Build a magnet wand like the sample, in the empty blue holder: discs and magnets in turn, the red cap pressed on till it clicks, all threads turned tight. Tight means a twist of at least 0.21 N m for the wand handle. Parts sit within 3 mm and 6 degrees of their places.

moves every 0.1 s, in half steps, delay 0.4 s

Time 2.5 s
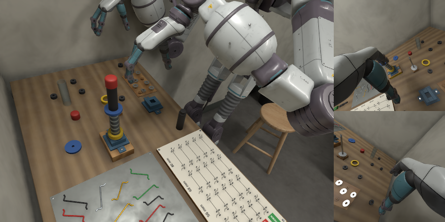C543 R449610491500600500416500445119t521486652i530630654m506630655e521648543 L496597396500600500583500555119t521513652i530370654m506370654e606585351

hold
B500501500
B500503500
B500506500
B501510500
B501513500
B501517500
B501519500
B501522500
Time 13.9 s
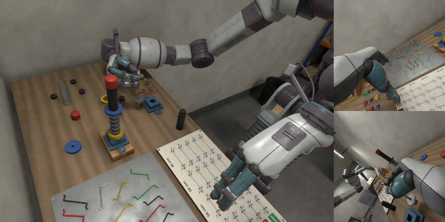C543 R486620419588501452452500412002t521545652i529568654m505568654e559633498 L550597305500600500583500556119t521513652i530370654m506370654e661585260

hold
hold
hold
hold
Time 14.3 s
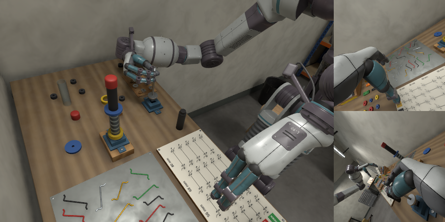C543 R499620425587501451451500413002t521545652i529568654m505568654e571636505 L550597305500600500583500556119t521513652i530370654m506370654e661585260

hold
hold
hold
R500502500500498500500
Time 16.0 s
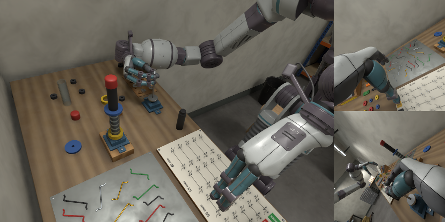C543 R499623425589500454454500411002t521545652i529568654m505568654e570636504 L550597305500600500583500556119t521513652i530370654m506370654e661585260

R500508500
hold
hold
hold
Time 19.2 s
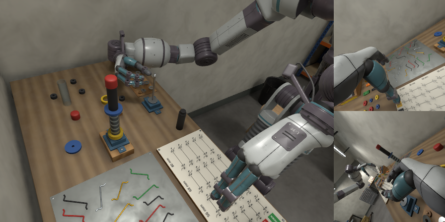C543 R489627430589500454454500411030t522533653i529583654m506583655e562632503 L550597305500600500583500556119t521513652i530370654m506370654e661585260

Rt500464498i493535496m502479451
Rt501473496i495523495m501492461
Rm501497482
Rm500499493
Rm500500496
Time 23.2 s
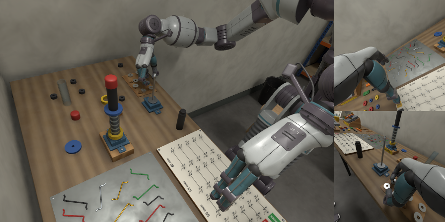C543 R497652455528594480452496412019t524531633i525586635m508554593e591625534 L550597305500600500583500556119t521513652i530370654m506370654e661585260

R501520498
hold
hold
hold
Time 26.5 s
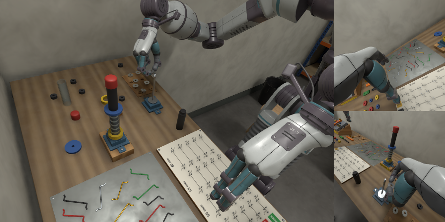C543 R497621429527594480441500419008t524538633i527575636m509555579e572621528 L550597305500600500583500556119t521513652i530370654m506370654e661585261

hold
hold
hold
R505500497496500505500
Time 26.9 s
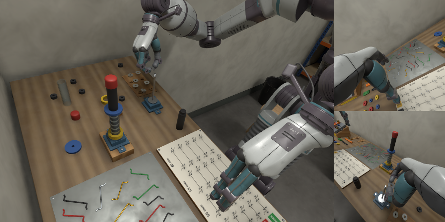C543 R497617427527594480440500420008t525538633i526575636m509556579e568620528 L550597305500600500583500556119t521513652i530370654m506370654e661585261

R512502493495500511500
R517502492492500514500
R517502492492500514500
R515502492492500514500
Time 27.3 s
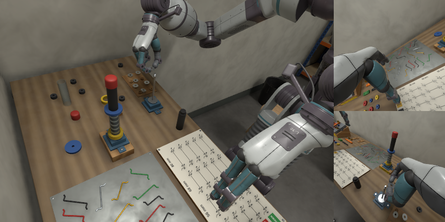C543 R497617427527594479440500420008t525537633i526575636m509556578e568620528 L550597305500600500583500556119t521513652i530370654m506370654e661585261

R512506493494500513500
R507510496
R502512499e514512494
R500514500501500498500
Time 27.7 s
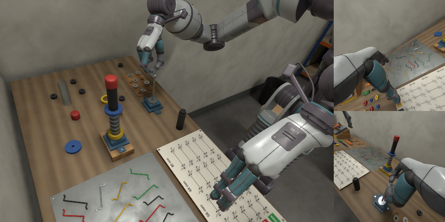C543 R499617425518595475440490420008t525537633i526575636m509556578e575624527 L550597305500600500583500556119t521513652i530370654m506370654e661585261

R498518499502500494500
R498528499506500487500
R496540499509500482500
R496556499508500486500
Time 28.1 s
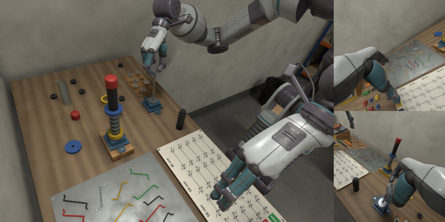C543 R501619424513595472441485421008t525537633i526575636m509556578e580627526 L550597305500600500583500556119t521513652i530370654m506370654e661585261

R498568499505500491500
R502576501
R502576501e536522490
R500576500
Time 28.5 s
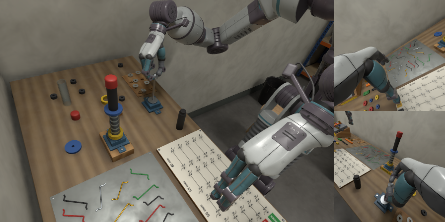C543 R501623424519595475440491420008t525537633i526575636m509556578e579626526 L550597305500600500583500556119t521513652i530370654m506370654e661585260

R500574500
R500556500
R500536500
R500516500
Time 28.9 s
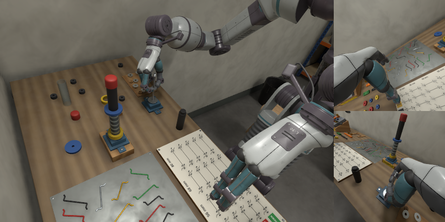C543 R501640424525594477440497420008t525537633i526575636m509556578e583629525 L550597305500600500583500556119t521513652i530370654m506370654e661585260

R500506500
hold
hold
Rt500502500i500497499
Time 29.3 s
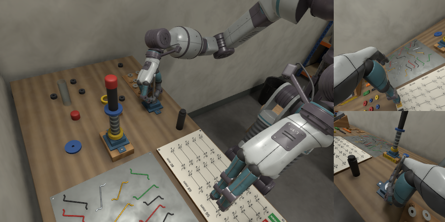C543 R501652424525594477440497420009t525537633i526575636m509556578e588632523 L550597305500600500583500556119t521513652i530370654m506370654e661585260

Rt500501500i500500501
Rt500499500i500501500
hold
Rt500499500i500502500
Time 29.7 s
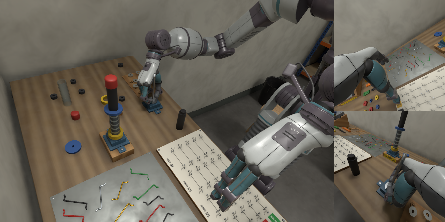C543 R501653424524594477440497420009t525537633i527575635m509556578e588632523 L550597305500600500583500556119t521513652i530370654m506370654e661585260

Rt500498500
Rt500495500i499505500m500500501
Rt500493501i499509500m500499506
Rt500496500m500498509
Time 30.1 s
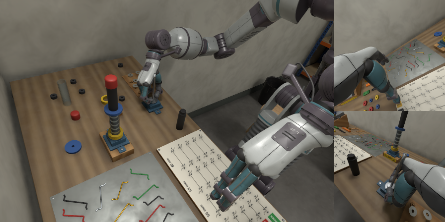C543 R501653424524594477440497420010t524536633i527576635m509556578e588632523 L550597305500600500583500556119t521513652i530370654m506370654e661585260

Rt500499500m500498509
Rt500501500m500500507
Rm500500505
Rt500501500
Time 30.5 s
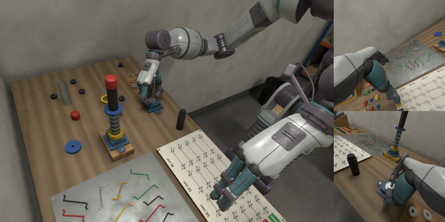C543 R501653424524594477440497420018t524531633i526582636m509556580e588632523 L550597305500600500583500556119t521513652i530370654m506370654e661585260

Rm500500502
R499500502
R497498503
R484498512
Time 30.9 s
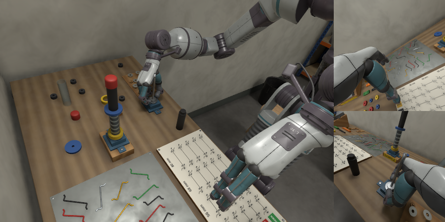C543 R501653424524594477440497420020t524530633i525586636m509554592e588632523 L550597305500600500583500556119t521513652i530370654m506370654e661585260

R465496525
R444496540e470488504
R427498549e460484501
R417504557502500499500e451480502
R412504559e446476501
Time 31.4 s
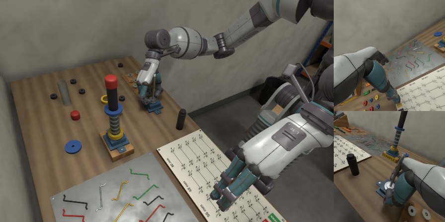C543 R499652425525594477440497420019t524531633i525586636m509554593e588631524 L550597305500600500583500556119t521513652i530370654m506370654e661585260

R412506559502500499500
R410502559
R412504559502500499500
R413506560
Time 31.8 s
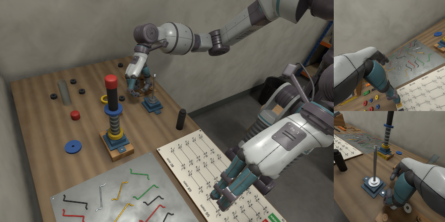C543 R485652435525594478440497420019t524531633i525586636m509554593e580628525 L550597305500600500583500556119t521513652i530370654m506370654e661585260

R419504555502502499500
R433504545
R456502531
R481502513
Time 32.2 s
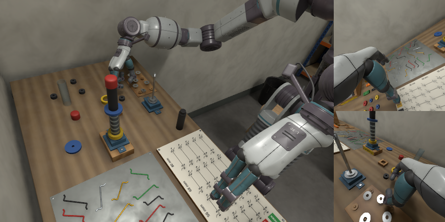C543 R467653448527594479440499420019t524531633i525586636m509554593e567622524 L550597305500600500583500556119t521513652i530370654m506370654e661585260

R497500503
hold
R500500500500500500500
hold
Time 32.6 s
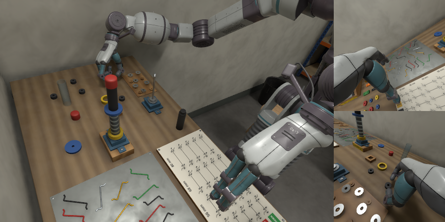C543 R454654457528594479440500420019t524531633i525586636m509554593e558617523 L550597305500600500583500556119t521513652i530370654m506370654e661585260

hold
hold
hold
R504508487
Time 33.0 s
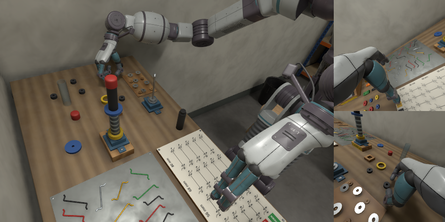C543 R452654458527594479440500420019t524531633i525586636m509554593e557617523 L550597305500600500583500556119t521513652i530370654m506370654e661585260

R508518473
R507526475
R505526485
R500526494
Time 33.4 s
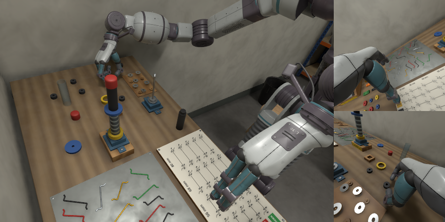C543 R452654458527594479440500420019t524531633i525586636m509554593e557617523 L550597305500600500583500556119t521513652i530370654m506370654e661585260

R500522500
R499514502
hold
hold
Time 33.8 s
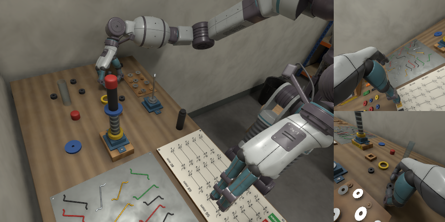C543 R454660453528594479440500420019t524531633i525586636m509554593e558619520 L550597305500600500583500556119t521513652i530370654m506370654e661585260

hold
Rt500501500i500498500
Rt499505500i500495500
hold
Rt500504500i501495500
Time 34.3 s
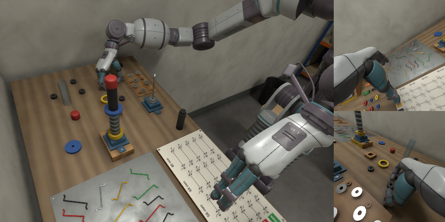C543 R454662453527594479440500420019t524531633i526586635m509554593e558620520 L550597305500600500583500556119t521513652i530370654m506370654e661585261

Ri501495500
Ri501495500
Rt500498500i500499500
Rt500500499i500499499m500500499
Rt500503499i500497498m500499496
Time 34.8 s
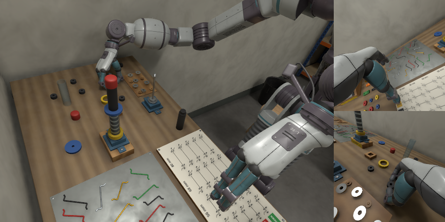C543 R454662453527594479440500420013t524534633i526581635m509554593e558620520 L550597305500600500583500556119t521513652i530370654m506370654e661585260

Rt500504499
R500498500t500504500i500496499m500500496
R501490498m500500496
R503478497t500501500i500498500m500500496
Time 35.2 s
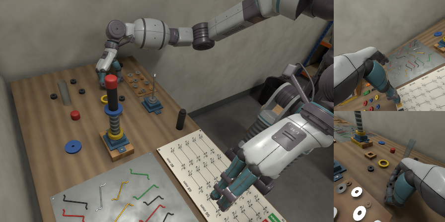C543 R453662453527594479440500420011t524534633i527578635m509554593e558620520 L550597305500600500583500556119t521513652i530370654m506370654e661585260

R520460487m500500496
R543444475m500501497e521502514
R563432464
R573428457t501502499i501497498
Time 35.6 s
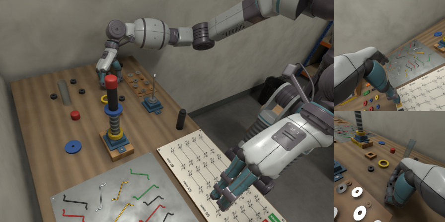C543 R454661453528594479440500420009t524536633i526577635m509554587e558620520 L550597305500600500583500556119t521513652i530370654m506370654e661585260

R578428454m500500499
R578428454t501503499i501496498m500501498
R576426454m500501497
R576426454t500504498i500495498
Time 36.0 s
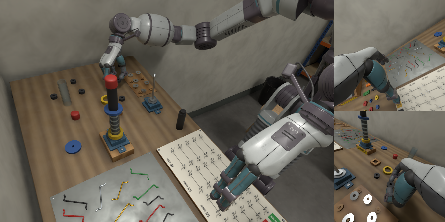C543 R461650448527594479439500420010t524536633i526577636m509555583e562620523 L550597305500600500583500556119t521513652i530370654m506370654e661585261

R578426454m500500498e507502504
R576428456t500505498i501494498e502502501
R566438461499498498500e498500499
R551450469
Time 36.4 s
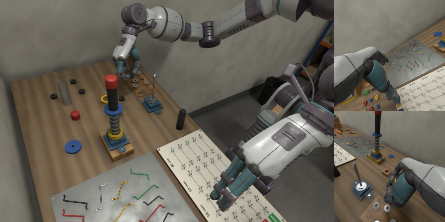C543 R475637440526594480439500421010t525536633i527577635m509555581e568620527 L550597305500600500583500556119t521513652i530370654m506370654e661585261

R530472482
hold
Rt501504499i501495498
Rt501502500i501497499
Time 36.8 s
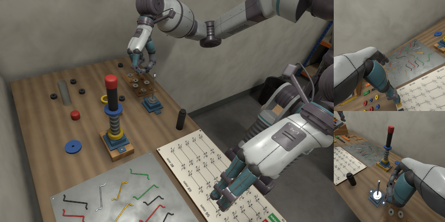C543 R493620430526594480440500420009t524537632i526577635m509556579e569620528 L550597305500600500583500556119t521513652i530370654m506370654e661585260

Ri500497499m500500502
Rm500499503
Rm500499503
Rm500500503
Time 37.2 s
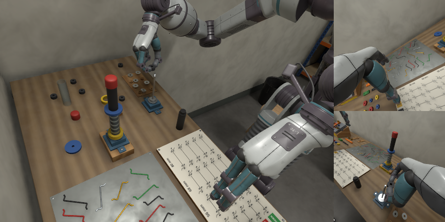C543 R497617427527594480440500420009t524537632i527577635m509556579e568619528 L550597305500600500583500556119t521513652i530370654m506370654e661585261

hold
hold
R514504489
R525510480
